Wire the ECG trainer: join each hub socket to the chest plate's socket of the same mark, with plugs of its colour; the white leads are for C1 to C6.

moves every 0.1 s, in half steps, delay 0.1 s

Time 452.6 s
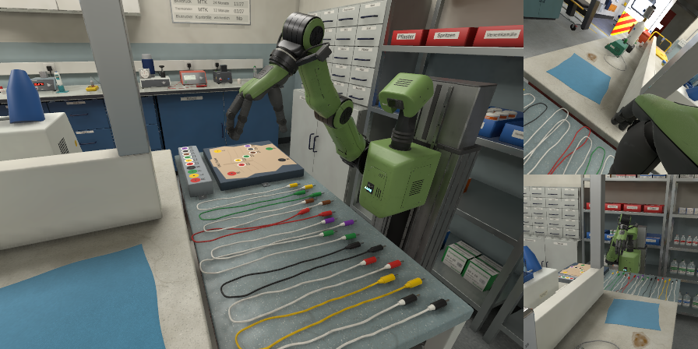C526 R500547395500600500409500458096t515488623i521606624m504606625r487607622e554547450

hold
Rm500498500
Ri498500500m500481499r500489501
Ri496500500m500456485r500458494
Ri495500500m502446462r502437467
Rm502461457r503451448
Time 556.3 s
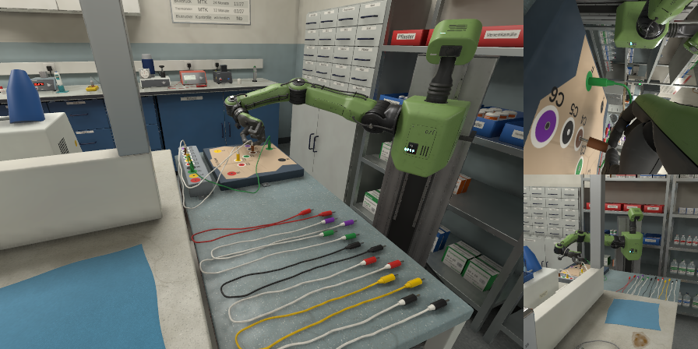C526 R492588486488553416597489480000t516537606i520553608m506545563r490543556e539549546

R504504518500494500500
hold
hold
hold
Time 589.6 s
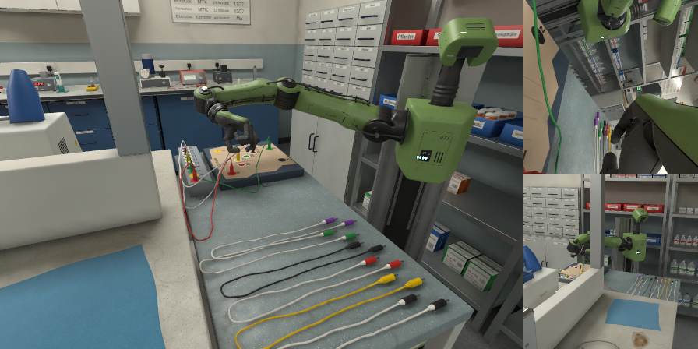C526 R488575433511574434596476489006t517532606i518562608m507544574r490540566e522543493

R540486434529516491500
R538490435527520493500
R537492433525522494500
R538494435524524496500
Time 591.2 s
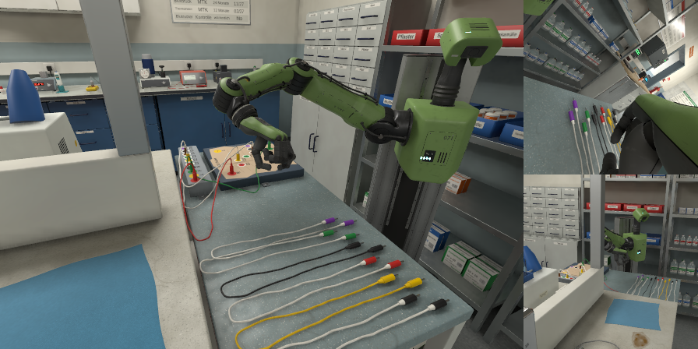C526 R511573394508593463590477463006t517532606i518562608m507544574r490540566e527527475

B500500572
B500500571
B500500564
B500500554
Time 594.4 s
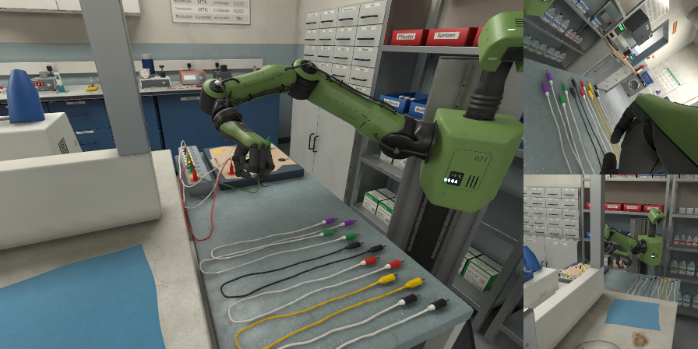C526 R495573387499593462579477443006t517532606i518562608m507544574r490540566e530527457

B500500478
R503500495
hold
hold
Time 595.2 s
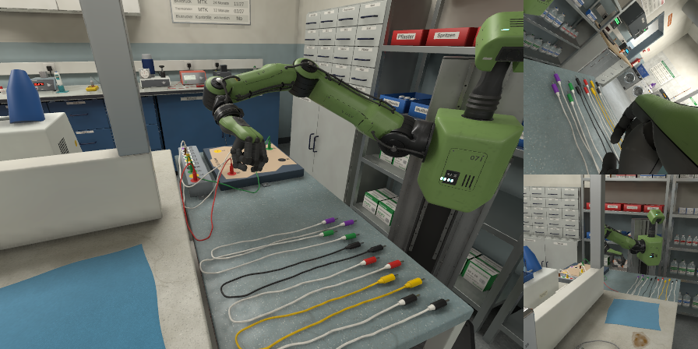C526 R493573395497593463575477438006t517532606i518562608m507544574r490540566e532527465

R560522466522514478500
R560524466522514478500
R559524468523516480500
R561526468524518482500
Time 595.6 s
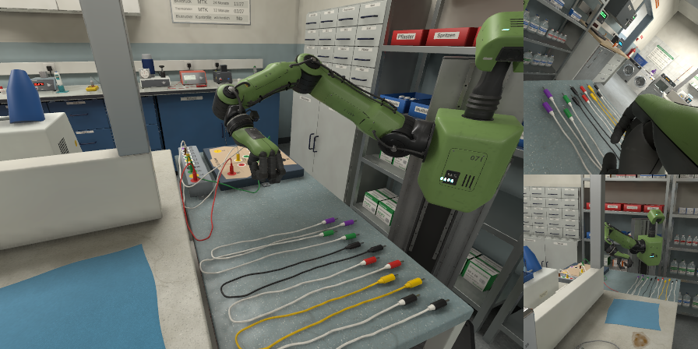C526 R506578388510597478565477428006t517532606i518562608m507544574r490540566e533523463

R560528466524520484500
R561530468525520486500
R559532468523522488500
R557534469522524491500
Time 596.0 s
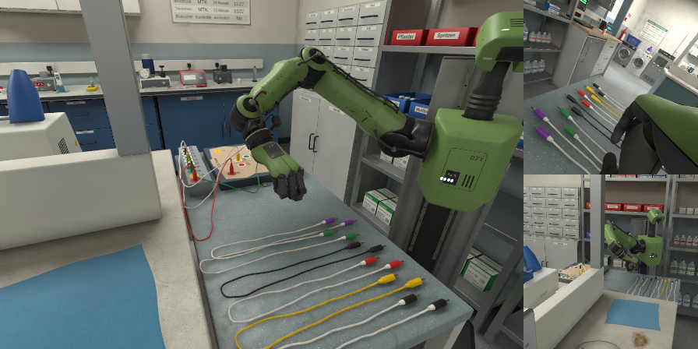C526 R519584382519598494552485416006t517532606i518562608m507544574r490540566e535519459

R554538472523526493500
R548544474521526493500
R536548480516522497500
R523546488508514499500
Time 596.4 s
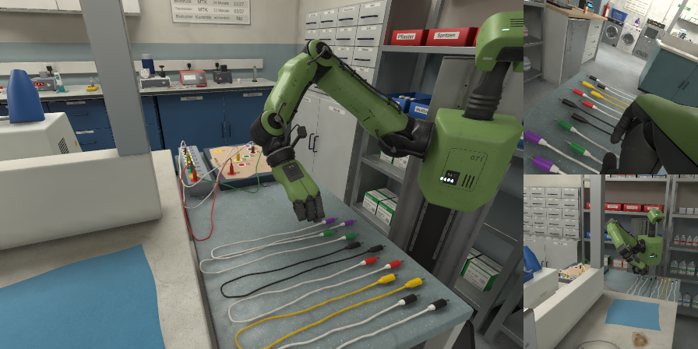C526 R530593377524597506535497406006t517532606i518562608m507544574r490540566e537515453

R513528494504506501500
R504510499
hold
hold
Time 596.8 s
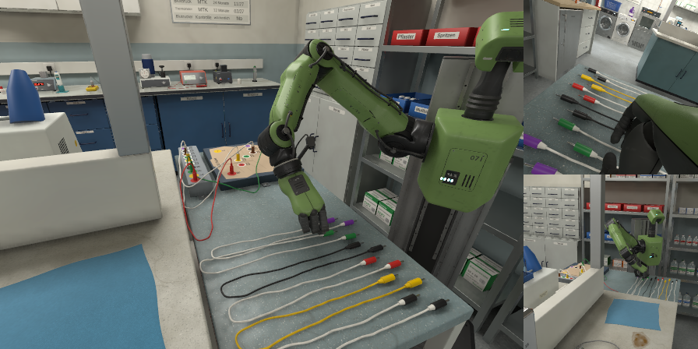C526 R532598376524597508530501405006t517532606i518562608m507544574r490540566e537514450

R511514501497494503500
R521528501496488508500
R521532501495486510500
R515530499497488509500
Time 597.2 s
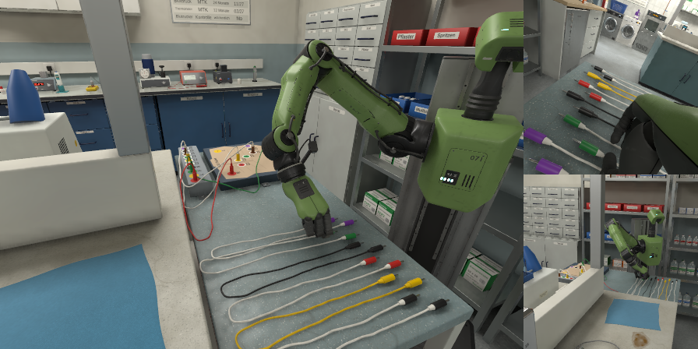C526 R534602376520598508536500407006t517532606i518562608m507544574r490540566e536515449

R509526501498494507500
R504520501
R502512499
hold
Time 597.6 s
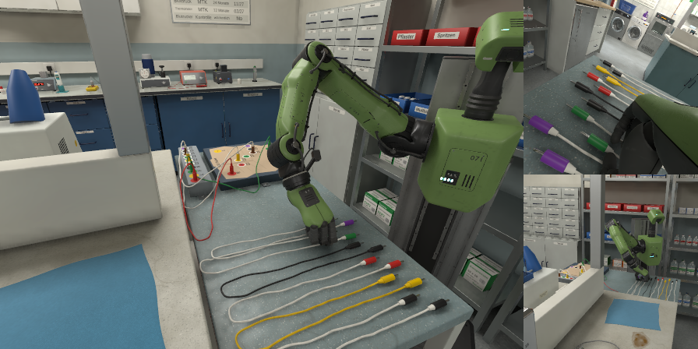C526 R536606376516598507539500408006t517532606i518562608m507544574r490540566e536516448

Rt500500501
Ri500499500
hold
Rt500504501i501496500
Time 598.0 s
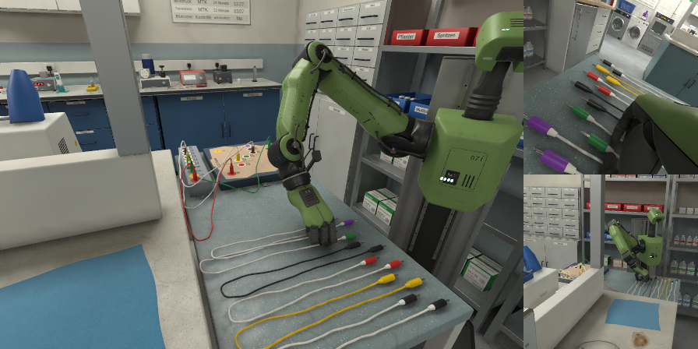C526 R536606376516599507539500408006t518532606i518562608m507544574r490540566e536516448

R500504500i501495500
Rt500504500i501495500
Ri500495500
R500504500t500502500i500495500
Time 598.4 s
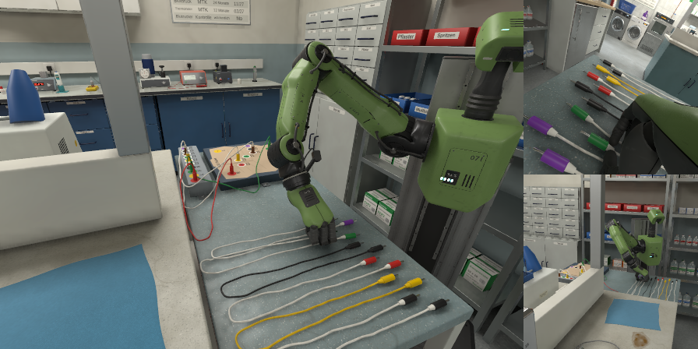C526 R536606376516599507539500408000t518535606i519557608m507544574r490540566e535516448

Rt500502500i500495500
Rt500500499i500498499
Rt501507496i502492495m500500498r500500497
Rt501512493i502488492m500500497
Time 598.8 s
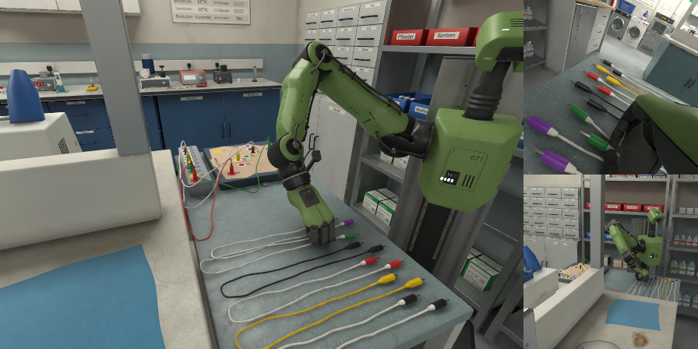C526 R536606376516599507539500408000t518536606i519554608m507544574r490540566e535516448

Rt501513493i502487492m500500497r500500497
Rm500500497r500500497
Rt502513493m500500497r500500497
R500498500m500500497r500500497
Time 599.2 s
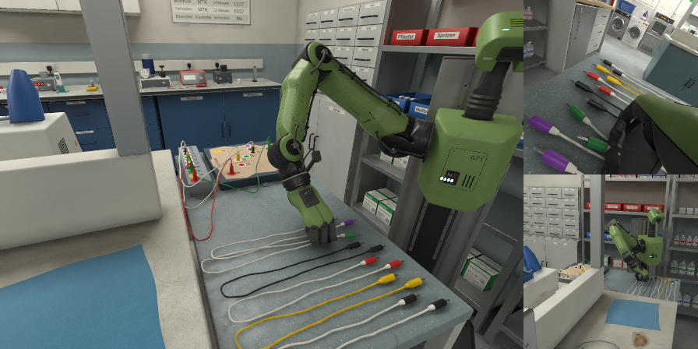C526 R536607376516599507539500408000t517537605i520552606m507544570r490541562e535516448

R494484500499498498500m500500497r500500497
R487464500499496498500
R472448503493494498500m500500497r500501497
R455438504487494500500
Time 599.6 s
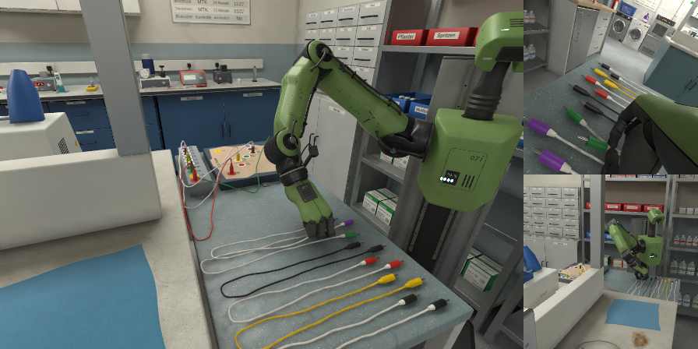C526 R535603376517598507540500409000t517537605i520552607m507544567r490541559e536515449

R435438507482494504500m500500497
R423438508479494507500m500501498r500501499
R415440509477496512500
R413442510476500516500
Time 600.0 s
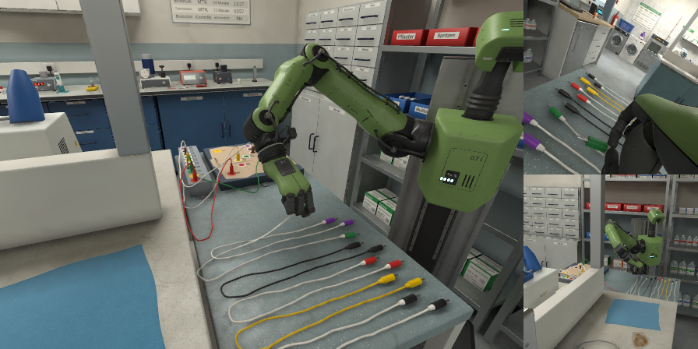C526 R520589377513599493545488412000t517537605i520552607m507545563r490542556e535517455

R411448510477502520500
R410450508480504523500
R408452509481508527500
R410454508482510529500
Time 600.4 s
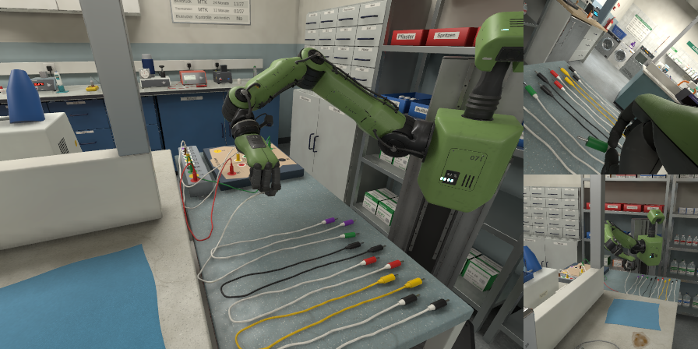C526 R500578379498597478546481413000t517537605i520552607m507545563r490542556e534520460

R410458508483512531500
R412460508485514532500
R418462508489514531500
R428468507492514526500
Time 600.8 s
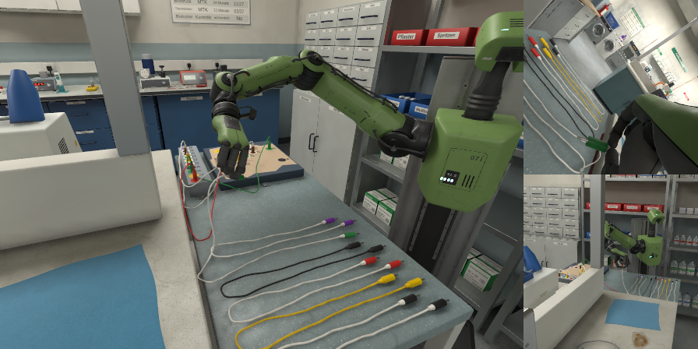C526 R481568380475591467543480412000t517537605i520552607m507545563r490542556e534521462

R457480504495508516500
hold
hold
hold
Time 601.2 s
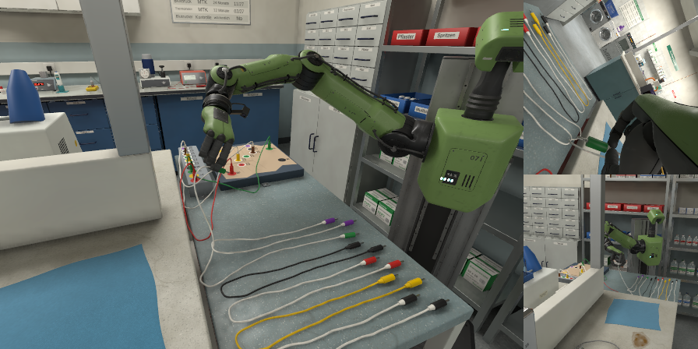C526 R473565381465587466540481410000t517537606i520552607m507545563r490542556e534521462

hold
B500500494
R499500498500500500500 B500500479
R498500501 B500500460
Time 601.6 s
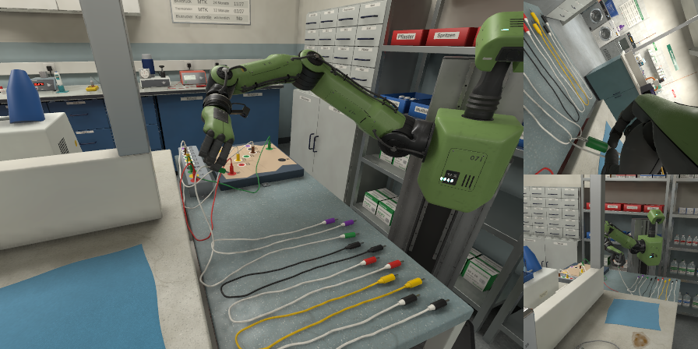C526 R472565383464587467539482410000t517537606i520552607m507545563r490542556e534521462

B500500448
R499498504 B500500448
Rt502509496i501492496 B500500460
Rt502506498i500494498m500500502r500500501 B500500479
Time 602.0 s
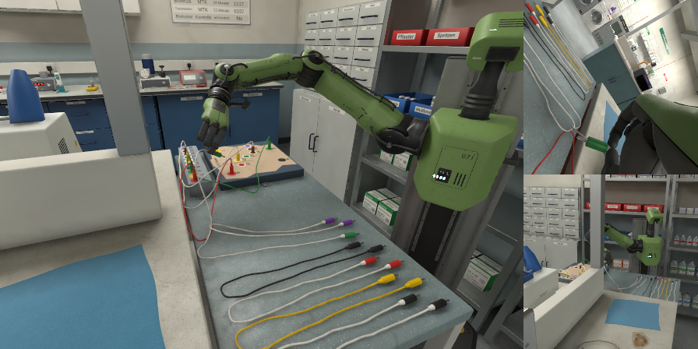C526 R466565409460587472526481405000t517537606i520552607m507545563r490542556e538521477

R501500496t502505498i501495498m500499503r500500502
Rt501507497i501494497m500499503r500499503
R501500497t501508496i501493496
Rt501509496m500500501
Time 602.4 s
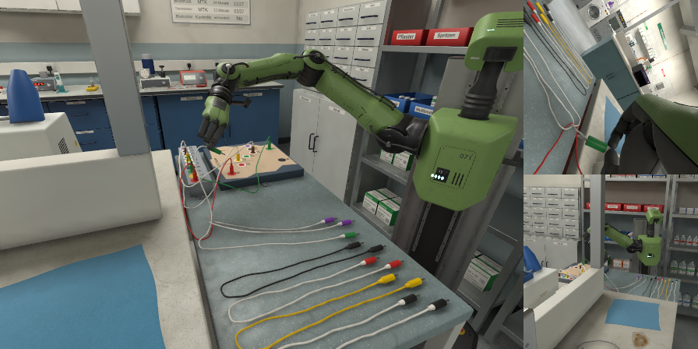C526 R466565412459587473524482405000t517537607i519552608m507544566r490542559e540521481

Rt502509495i502492495
Rt502510495i502491495
hold
Rt502511494i502490494m500500499r500501499
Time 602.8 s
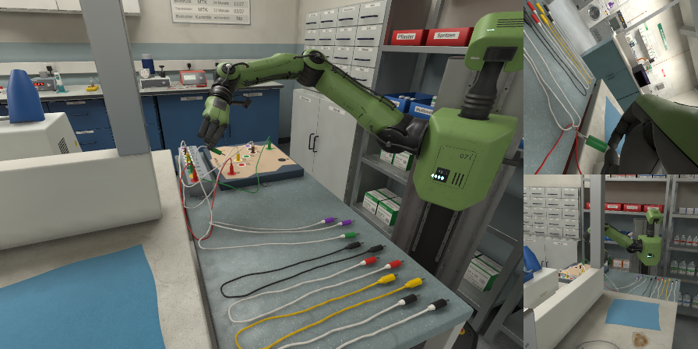C526 R466565412459587473524482405000t517537607i519552608m507544566r490541559e540521481

hold
Rt502513493i502489493
hold
Rt502514492i502488492m500501499r500500499
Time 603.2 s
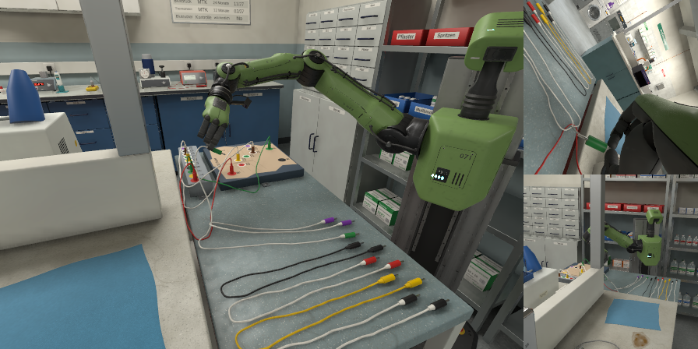C526 R466565412459587473524482405000t517537607i520552608m507544565r490542558e540521481

R497500505
R480496530496498506500t502515491i502487491m500501498r500500498
R460494559492498513500
R446494581489500518500
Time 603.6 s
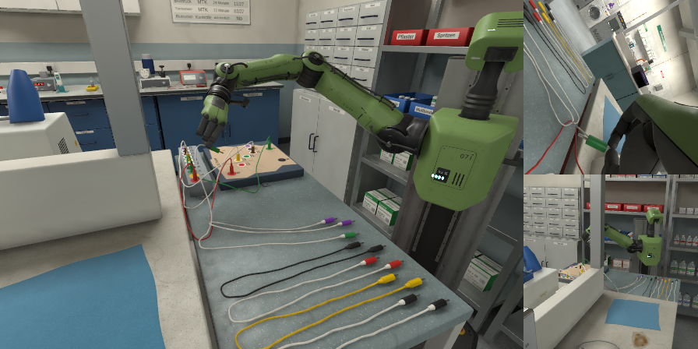C526 R463564416457585471526480405000t516537607i519552608m507545564r490542557e539522482

R443496588490502522500
R441498589493506523500
R441498589495508525500
R441500589500512525500
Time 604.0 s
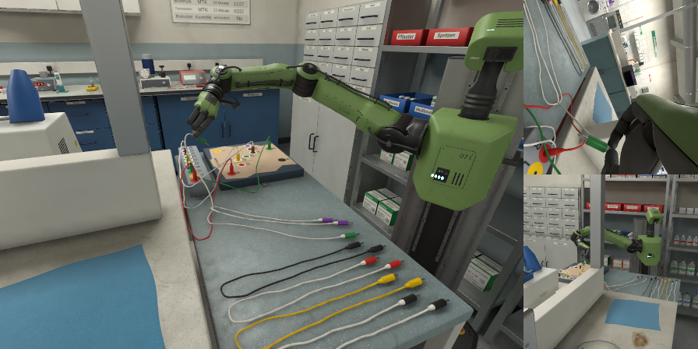C526 R450563435443575467527478406000t516537607i519552608m507545563r490542556e538531489

R441502589502516527500
R440508587504518526500
R442512586505520528500
R443524584507522527500
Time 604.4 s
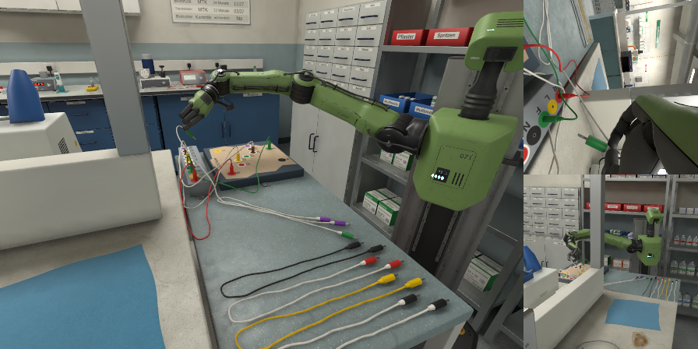C526 R438564454427563475520484403000t516537607i519552608m507545563r490542556e537537493

R449534576508522525500
R464546552508516518500
R481548525506510511500
R492534509
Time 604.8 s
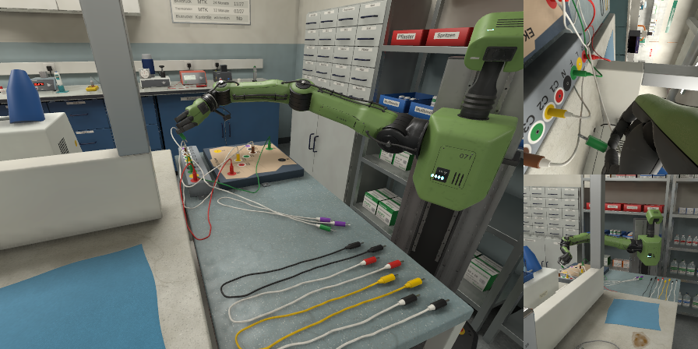C526 R428572468415552488509491401000t516537607i519552608m507545563r490542556e536545496

hold
hold
hold
hold
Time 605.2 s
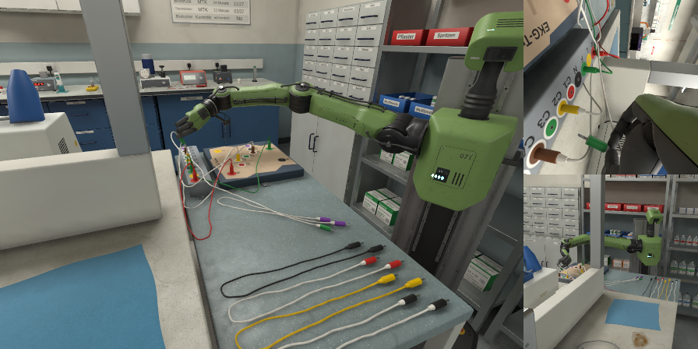C526 R428574469415551489508492401000t516537607i519552608m507545563r490542556e536547497

hold
R501498497
hold
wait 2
R498518501497504499500
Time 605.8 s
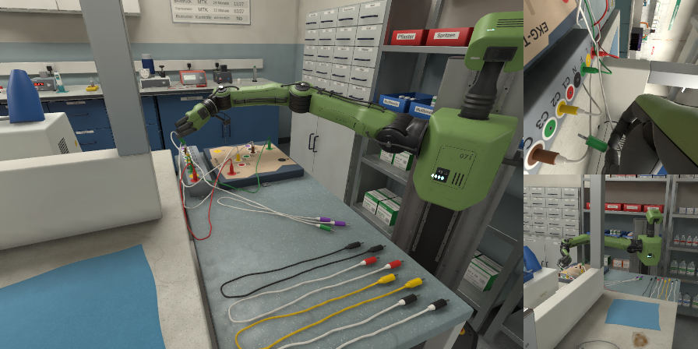C526 R428574468415551489508492401000t516537607i519552608m507545563r490542556e536547497

R496534499492508496500
R496538499493508498500
R498530501
R500520500500502500500
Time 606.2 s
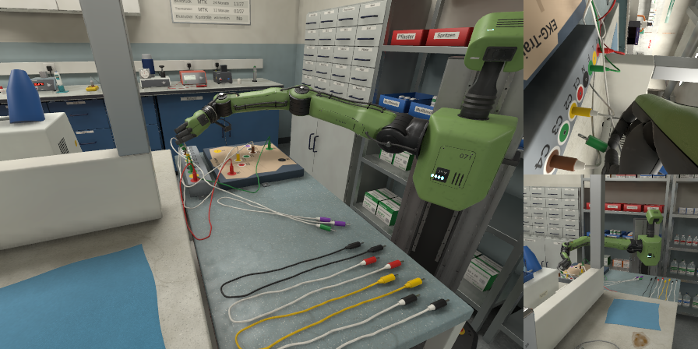C526 R427581469415552491503488401000t516537607i519552608m507545563r490542556e537550499

R502516499
R500514500
R501512502
R501510502t504511494i502490493
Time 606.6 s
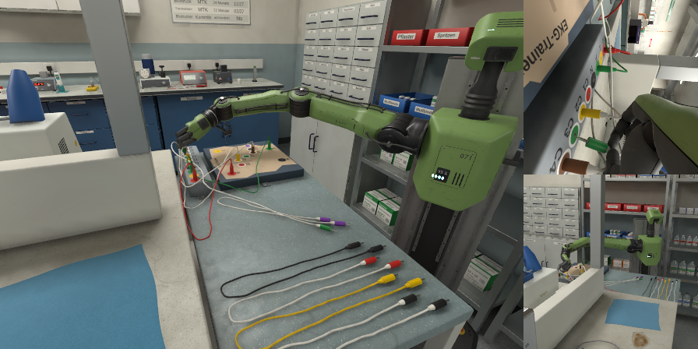C526 R427583468415552492503489401000t515538606i519552608m507545563r490542556e537551499

R500510500500500500500t504507496i501492495m500499501r500500501
Rt504504498i501495497m500499503r500500502
R501506502t503504498m500499504r500499504
hold
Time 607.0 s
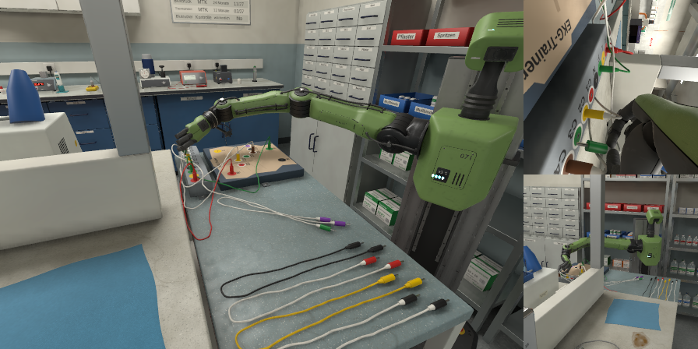C526 R427584468415552492502489401000t515538606i521552608m507544565r490542558e537552499

R505502503500496500500t503505498m500500503r500499503
R509500503499492498500
R514498504499490498500t504506497i501493496m500500501
R516498505500488500500
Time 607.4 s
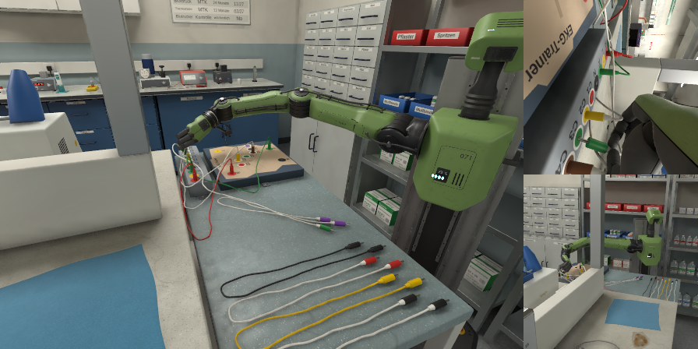C526 R428584468416553489506489401000t514538606i519553608m507544569r490541561e537552499

R518500505500486500500t504507496i501492495m500500499r500500499e501506504
R520502504497486499500
R518504503497486499500t504508496i502491495m500500498r500501498
R511500501t504509495i502490494
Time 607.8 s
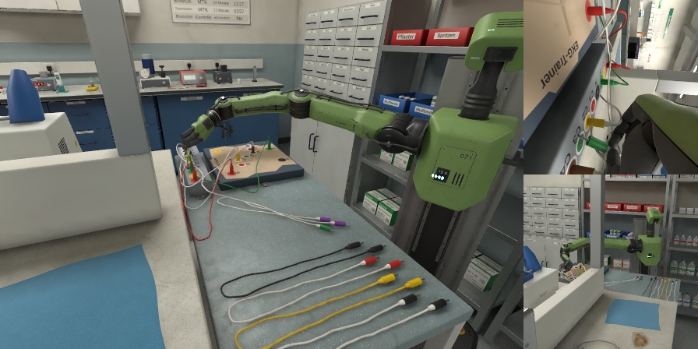C526 R432584469418553481515488402000t515538606i519553608m507544568r490541560e537553500

R507500502500496500500
R504500501t504510494i502489493m500500499r500500499
hold
Rt504512493i502488492m500500499r500500499
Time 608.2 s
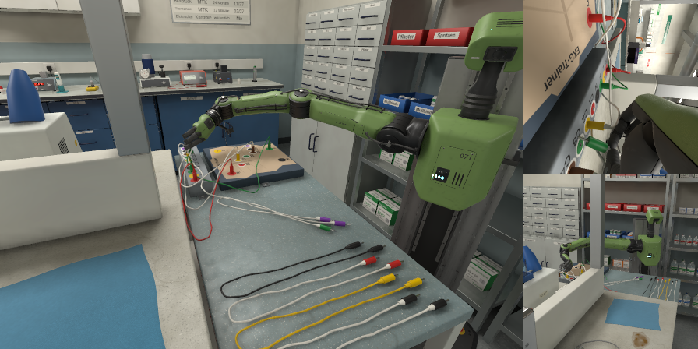C526 R433584469418553479518489402000t515538606i520552608m507544566r490542559e537553500

Rt504511494i502489493m500501499
Rt503508496i501492495m500500499
Rt503504498i501495497m500500501r500500501
Rm500499503r500499502
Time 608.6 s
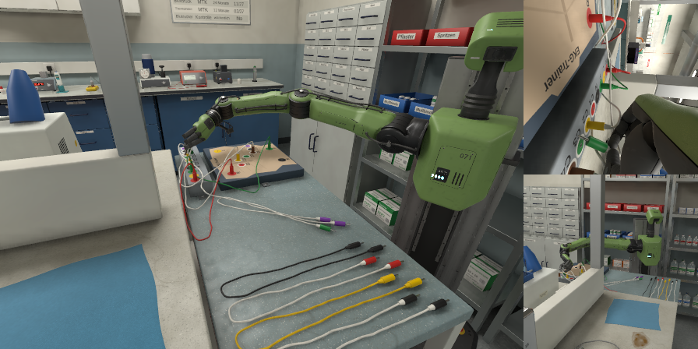C526 R433584469418553479518489402000t515538606i519552608m507544565r490542558e537553500

hold
R500494500
R500484500t503506497i501494496r500500501
R502484499
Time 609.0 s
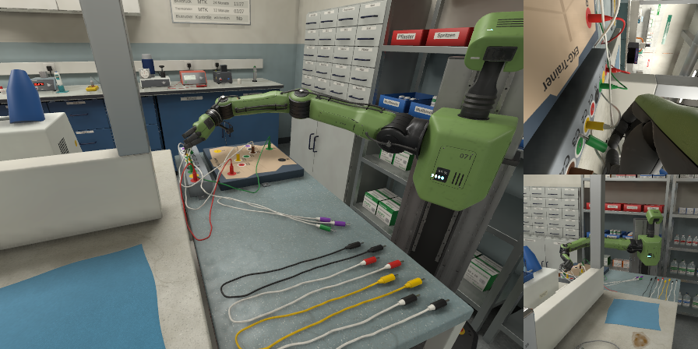C526 R433584468418553479518489402000t516537607i519552608m507543568r490541560e537553500

Rt502508496i501493496
Ri502492496
hold
Rt502510495i501491494m500501499r500501499
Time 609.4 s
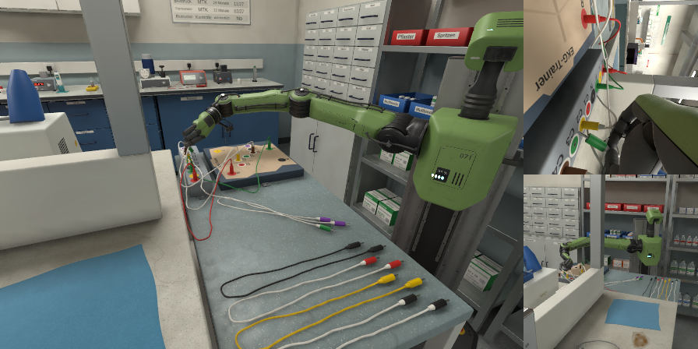C526 R433582468418553479518488402000t516537607i522552608m507543568r490541561e537552500

hold
R501502502t503511494i498491494m500500498r500501498
hold
Rt503512493i501489492
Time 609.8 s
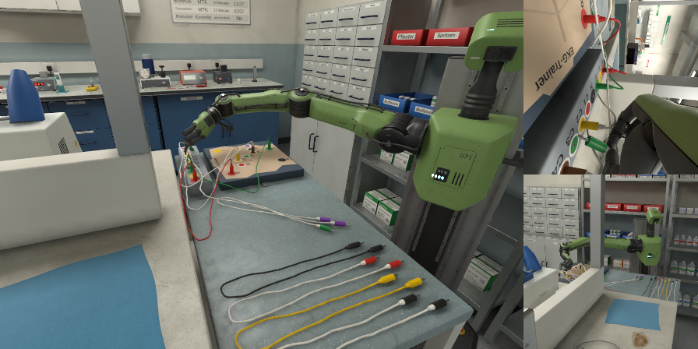C526 R433582469418553479518488402000t516538607i520551608m507544566r490542559e537552500

hold
Rt503513493m500501498r500500498
Rt503509496i501492495
Rm500501498r500501498
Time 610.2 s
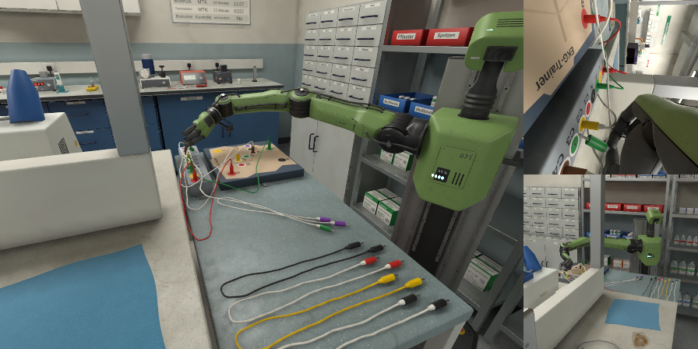C526 R433582469418553479518488402000t516538606i520551608m507544565r490542557e537552500

Rt503508496
Rt502508496i501493495m500500499
R491498499498506501500
R478500497497518503500
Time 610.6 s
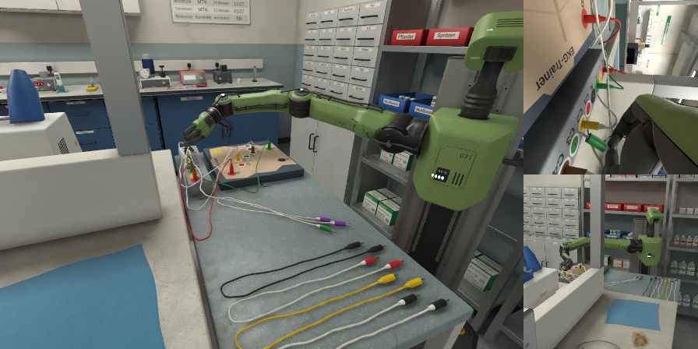C526 R433582469418553479518488402000t516538607i519552608m507545563r490543556e537552500

R469500495496524506500
R468500498494526506500
R477498499496520506500
hold
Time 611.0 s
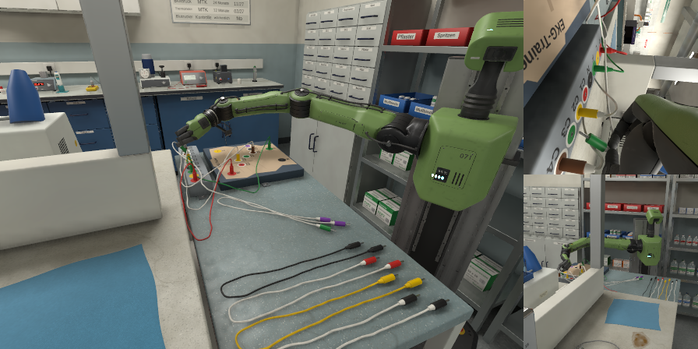C526 R427582469414550491501485401000t516538607i519552608m507545563r490543556e537552500

hold
hold
hold
R499508503501504496500
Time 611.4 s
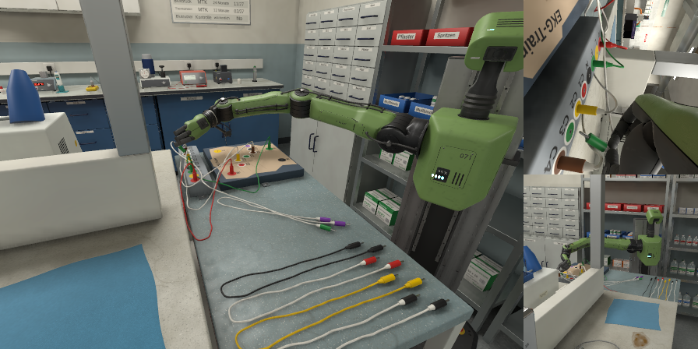C526 R426582469413549493500485401000t516538607i519552608m507545563r490543556e537552500

R495516504502508493500
R496512501
hold
hold
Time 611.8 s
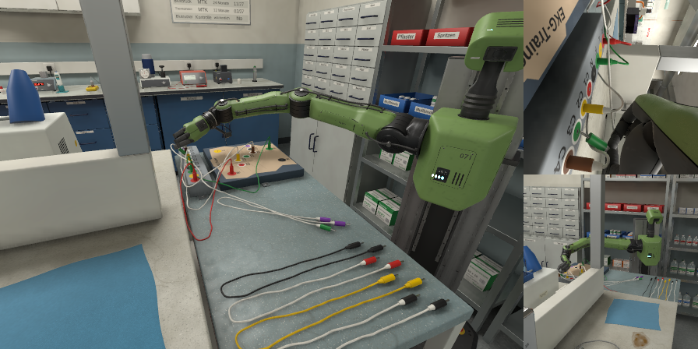C526 R425584469415552496496486401000t516538607i519552608m507545563r490543556e537552500

R498500501500502500500
R498502501
R498504501499502498500
R500506500
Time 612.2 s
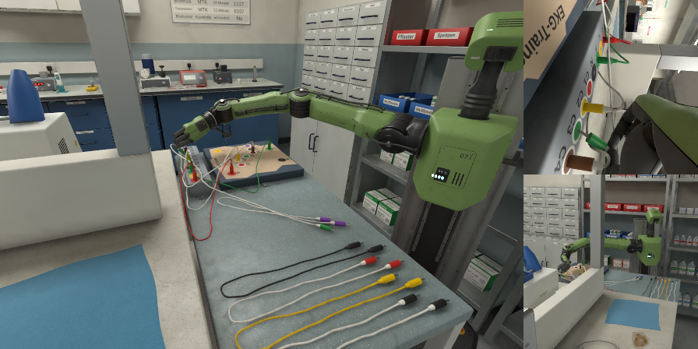C526 R425585469415552497495486401000t516538607i519552608m507545563r490543556e537552500

R500506500
R500506500
R500506500
R500504500500500500500
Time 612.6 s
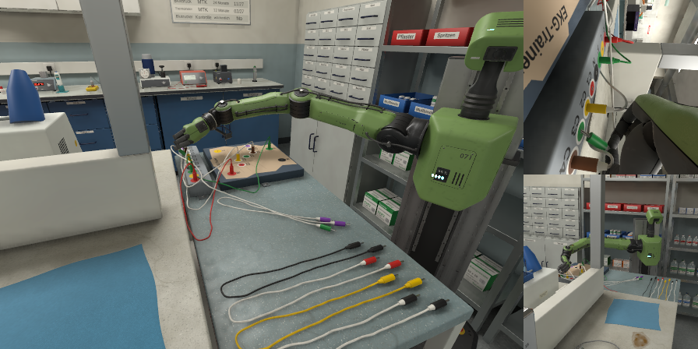C526 R425586469415552498494486401000t516538607i519552608m507545563r490543556e537552500

R502502499500498500500i502492495
R504500499500496500500t503510495i502491494
R508496499500492500500t503511494i502489493
R513494500499488498500t503512493i502488492
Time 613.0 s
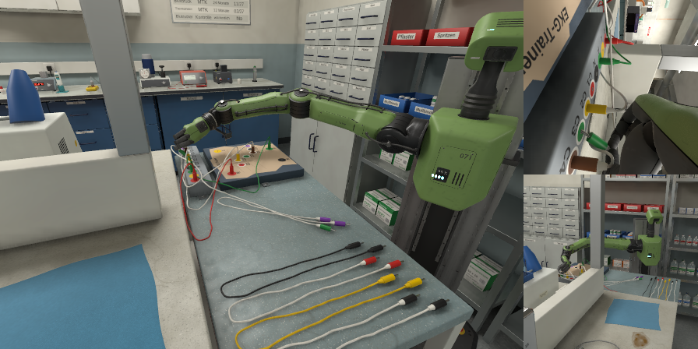C526 R425585469415552496495486401000t516538607i519552609m507545563r490543556e537552500

R515492501499486498500t504514492i503487491
R519494500499484498500t504515491i503486490
R519496500499484498500
R521500500499484498500i503486490
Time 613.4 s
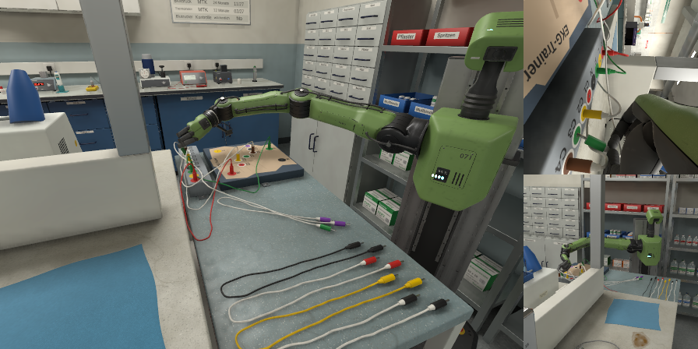C526 R429583469416553488505486401000t515538607i519552608m507545563r490543556e537552500

R521504500501484497500
R519506500501486497500
R513506500
R507506502499496498500
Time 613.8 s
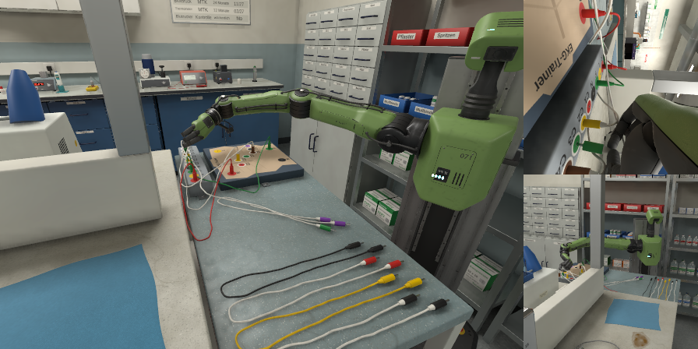C526 R432583469418554480515486402000t514538607i519552609m507545563r490543556e537553500

R503506501
hold
hold
hold
